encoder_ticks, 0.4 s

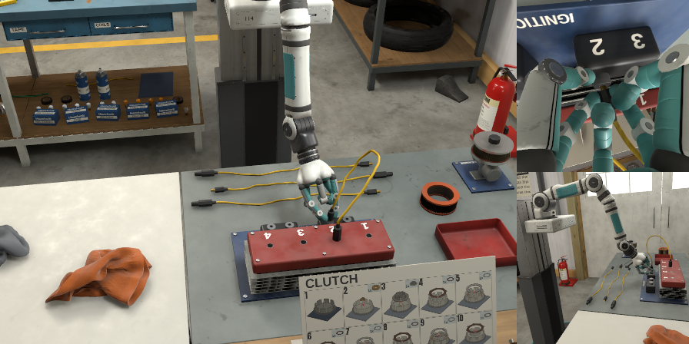R joints -4 71 93 158 28 171, 714 92 88, 65 22 -73, 56 51 65, 27, tips 0 -28 145, 26 -8 108, 13 9 151, 12 -17 93, -14 3 150. Torso joints 924. Base. Camera 1893 -261 1164, -79 11 -61, 14 99 0
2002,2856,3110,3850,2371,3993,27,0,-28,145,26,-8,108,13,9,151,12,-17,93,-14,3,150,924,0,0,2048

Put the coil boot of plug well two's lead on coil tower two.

2001,2866,3104,3859,2369,3986,12,0,-34,148,26,-8,108,-2,0,144,12,-17,93,-1,2,144,923,0,0,2048
